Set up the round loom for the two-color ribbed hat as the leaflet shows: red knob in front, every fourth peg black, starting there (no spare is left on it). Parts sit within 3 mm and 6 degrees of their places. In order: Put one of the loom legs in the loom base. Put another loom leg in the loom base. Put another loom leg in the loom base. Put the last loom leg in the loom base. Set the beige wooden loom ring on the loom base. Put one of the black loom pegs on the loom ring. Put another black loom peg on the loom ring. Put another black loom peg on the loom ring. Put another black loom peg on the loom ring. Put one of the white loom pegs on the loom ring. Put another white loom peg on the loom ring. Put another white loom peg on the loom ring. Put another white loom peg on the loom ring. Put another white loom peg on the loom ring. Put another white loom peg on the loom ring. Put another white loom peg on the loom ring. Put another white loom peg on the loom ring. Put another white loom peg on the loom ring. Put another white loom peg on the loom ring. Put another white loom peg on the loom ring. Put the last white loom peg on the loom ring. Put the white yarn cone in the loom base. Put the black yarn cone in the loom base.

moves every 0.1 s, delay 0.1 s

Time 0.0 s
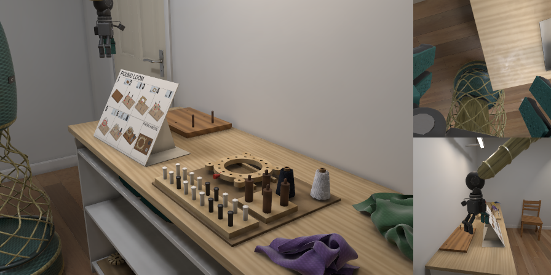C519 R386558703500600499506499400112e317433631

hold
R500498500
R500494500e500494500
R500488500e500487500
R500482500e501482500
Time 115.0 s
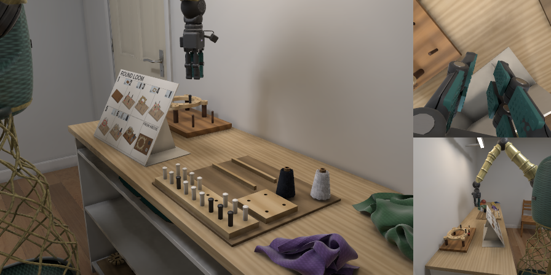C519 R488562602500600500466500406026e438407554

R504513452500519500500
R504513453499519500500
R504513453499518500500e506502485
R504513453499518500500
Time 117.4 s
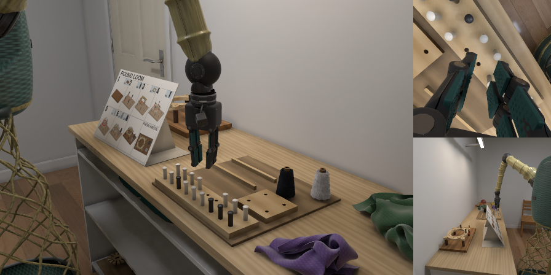C519 R498596482500600501407500536026e456426497

R502507474499510500500e503510486
R502507477500509500500
R501509478500508500500
R501510480499507500500
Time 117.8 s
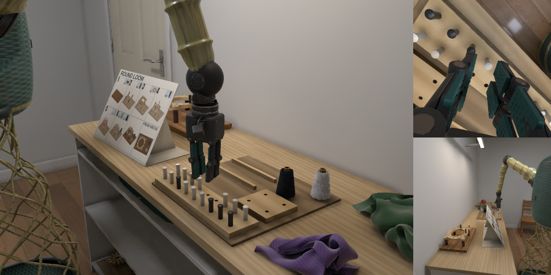C519 R499600471499600500413499550026e457431489

R501510484499506499500
R501509488500505499500
R499509492500504500500
R499509494
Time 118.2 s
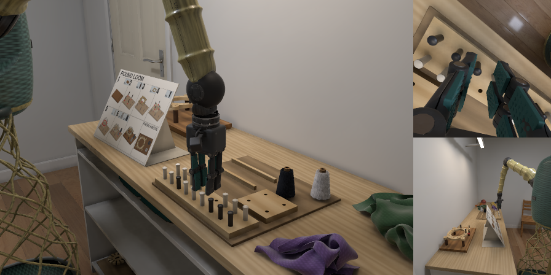C519 R499605464500600500418500557026e458435485

R501508497499501500500
R500506499
hold
hold
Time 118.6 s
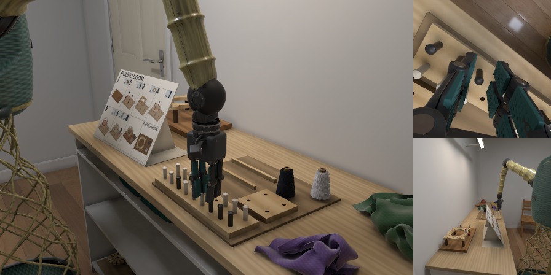C519 R499608463499600500419500559026e460439484

hold
hold
hold
R499499502
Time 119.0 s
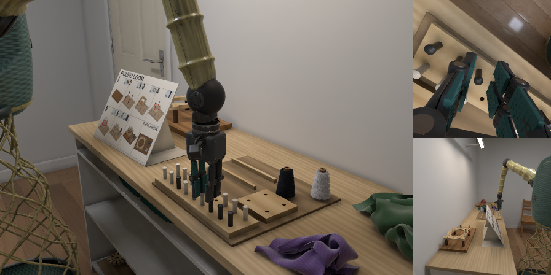C519 R499608463499600500419500559026e460439484

R499499502
hold
hold
R500505501
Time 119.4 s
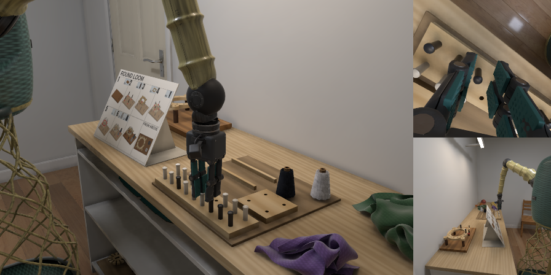C519 R499608463499600500419500559026e460439484

R500511501
R500513501
R499511500
R499505500
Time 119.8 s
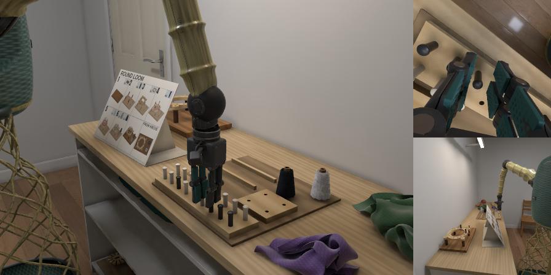C519 R499613464499600500419500559026e462442484

R500500501
hold
R499499501500500499481
R499499501
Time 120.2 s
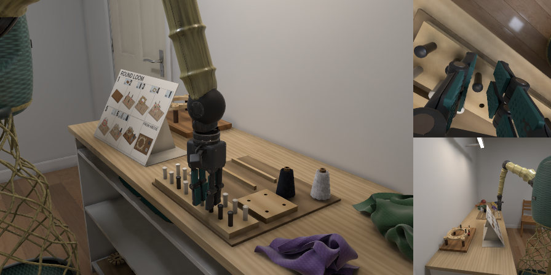C519 R499614464500600500419500559026e463443484

hold
hold
hold
hold
R500496501
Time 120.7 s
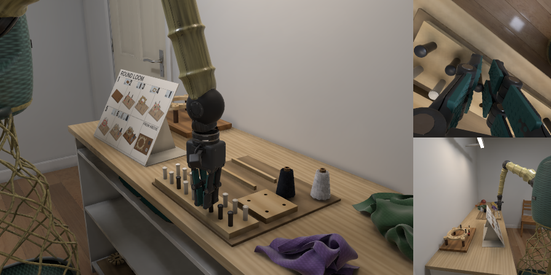C519 R499614464500600500419500559013e462443483

R500490500
R499481500
R499473501
R499464501
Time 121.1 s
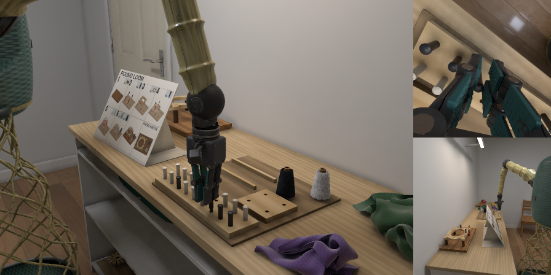C519 R499609464500600500419500559013e461440484

R499453501500500501500e480465510
R499447503e476462512
R499445507
R498451518500499500500
